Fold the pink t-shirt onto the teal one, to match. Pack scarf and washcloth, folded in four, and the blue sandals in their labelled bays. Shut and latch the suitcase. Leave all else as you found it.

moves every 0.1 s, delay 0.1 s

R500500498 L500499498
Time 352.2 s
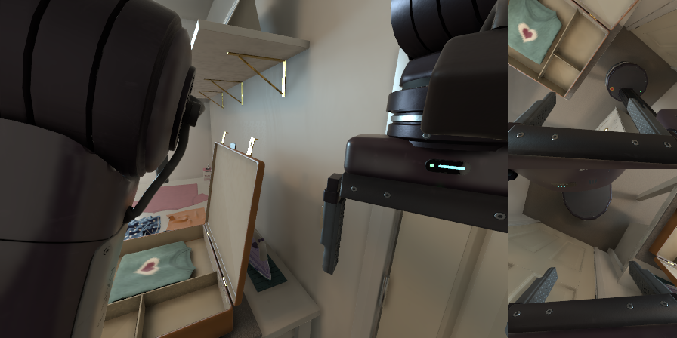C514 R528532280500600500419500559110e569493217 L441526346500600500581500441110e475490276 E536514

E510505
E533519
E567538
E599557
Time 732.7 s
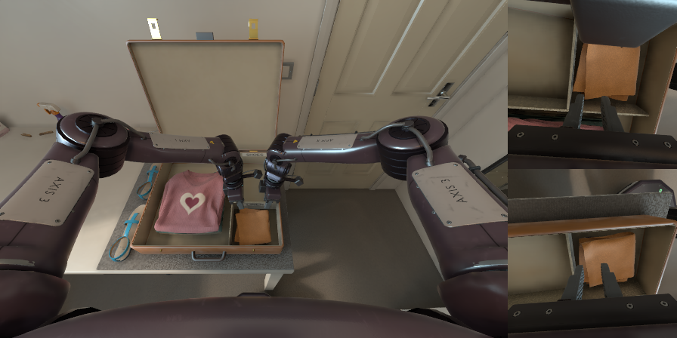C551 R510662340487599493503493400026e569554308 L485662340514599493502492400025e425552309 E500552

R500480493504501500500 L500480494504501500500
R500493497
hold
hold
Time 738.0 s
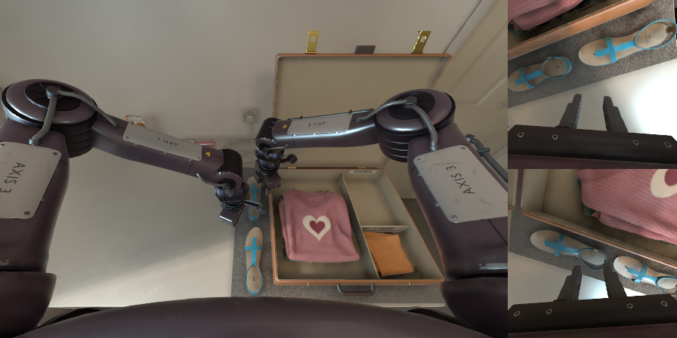C551 R508654352499600503547503412033e559545310 L484654318500600510452509413036e424540309 E500552

R497495507502487498500 L504496484503513503500
R496496507502487499504 L504496485503513503500
R495496507501487499500 L504496486503514503500
R496496507501486499505e493504501 L505497485503514502500
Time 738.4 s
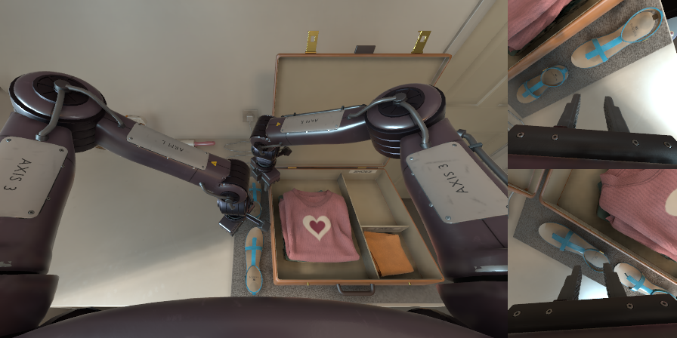C551 R506653355500600504562503422033e555543310 L485653313499599514437510423035e429538310 E500552

R496496506501486499500 L506497485503514502500
R496497505501487499506 L506497485503513503503e514494501
R496496506502487500500 L506496486503513503500
R497497506502486500500 L506497486503513503505
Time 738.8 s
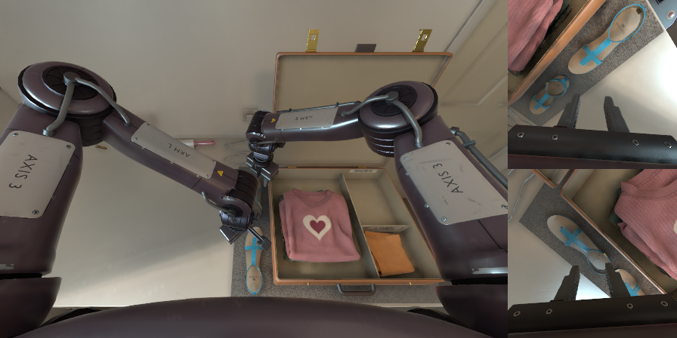C551 R505651358500600506577504436039e552542310 L488650307498598518422510438035e435535310 E500552

R496497506501486499500e490503500 L506497487503514502500
R496497505501486499503e493507500 L505498488503514502506
R496498504501487499500 L505498489503513502500
R497498504501487499500 L506498489503513503500
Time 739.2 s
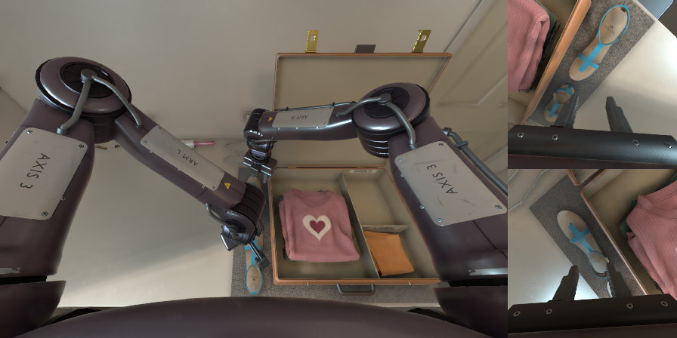C551 R503650361500600508589503454042e550543310 L490650302499597523411510456041e440534310 E500552

R497497504501486499500 L506498490503514503500
R497497503501486499500e496505501 L506498491503513503500
R497498502501487499500 L506499492503513503500
R498499502501487499500 L506499493503513503503
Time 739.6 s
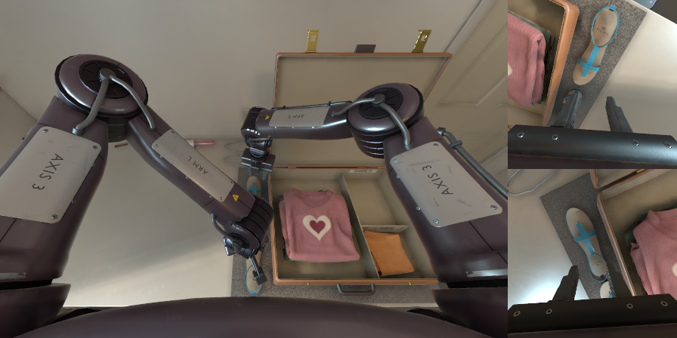C551 R501649363500600509596502474042e548543310 L493649299500596528403507476041e447533310 E500552

R497498503501486499500 L507499494503513504500
R496499502501486499500e496507501 L507499495503513504500
R497499500501488499500e498509500 L507499496503512503500
R499499500501490499503 L506499497503511503500
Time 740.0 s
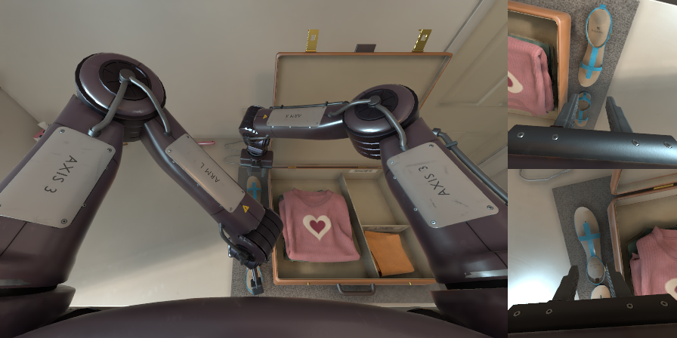C551 R500649365499599510600501494042e547544310 L496649297501595532400502496044e454532309 E500552

R499499500501491499500 L505499498502509502500
R498499499500493500500 L504499498501506501500e501502500
L502499498501503501500e499503501
hold
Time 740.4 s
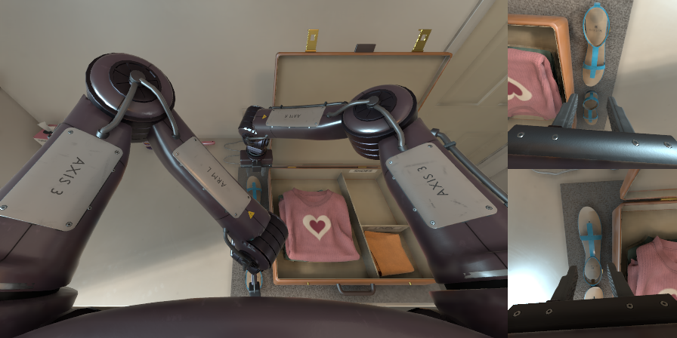C551 R499649365499599510600501504045e546544310 L497649297502594534400500506044e456533308 E500552

hold
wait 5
R500499499 L499500500
hold
R500499499
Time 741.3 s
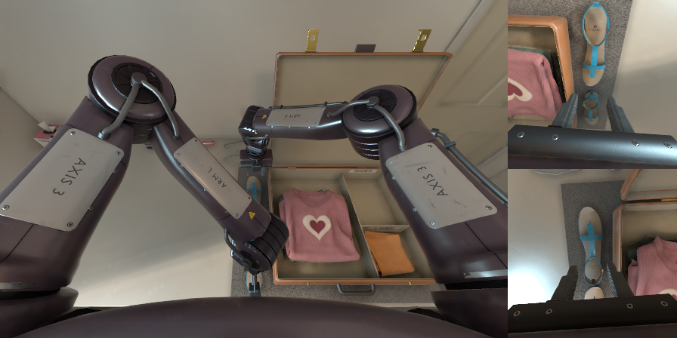C551 R499649365499599510600501504045e546544310 L497649297502594534400500506044e456533308 E500552

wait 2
R500500499 L500500499
R500503499e496507500 L500503499e497504501
R500509498e497513500 L500509499e497510501
R500516498e497518500 L500516499e498515500
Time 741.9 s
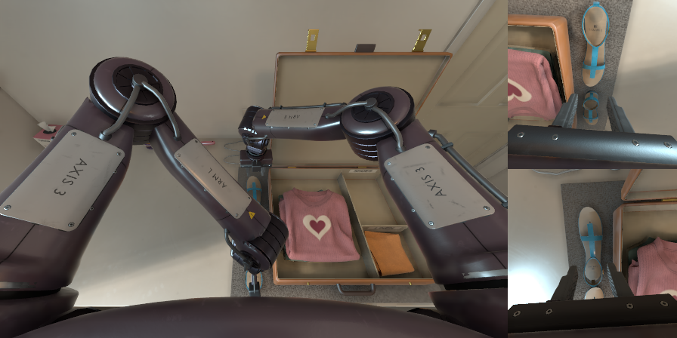C551 R499650365499599510600501504045e546545310 L497650297502594534400500505044e456534309 E500552

R500521499e496524500 L500521499e498521500
R500524499e496527500 L500524499e498524501
R500520499e497523500 L500520499e498520501
R500517498e497520500 L500518498e498517500
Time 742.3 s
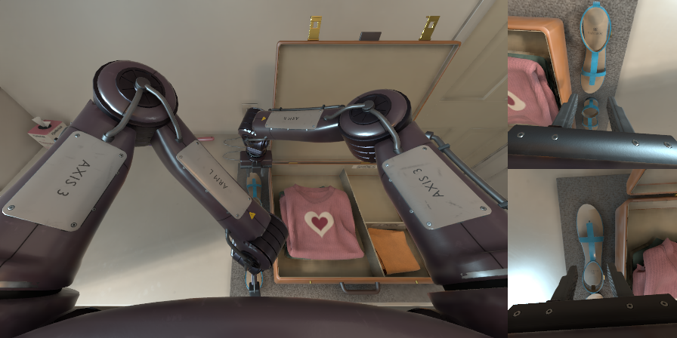C551 R499651365499599510600501504045e546546310 L497651297502594534400500505044e456535309 E500552

R500517498e497521500 L500519498e498519500
R501518498e497522500 L500519498e497520500
R501520499e497523500 L500520499e497521500
R500522499e497525500 L500521499e497521500
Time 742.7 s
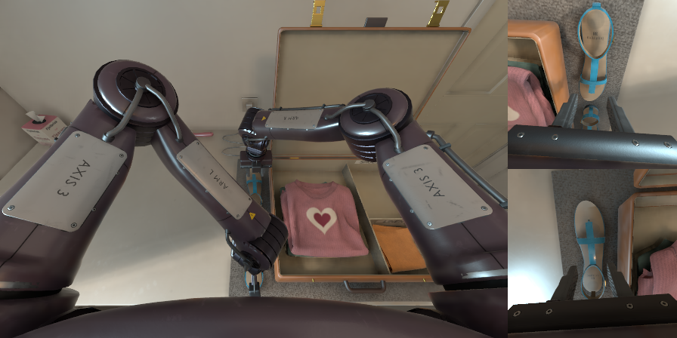C551 R499650365499599510600501504045e546545310 L497651297502594534400500506044e456535309 E500552

R500522499e497525500 L500522499e498522500
R500521498e497525500 L500522499e497522500
R500520498e498524500 L500521499e497521501
R501517499e498521500 L500517499e497518500
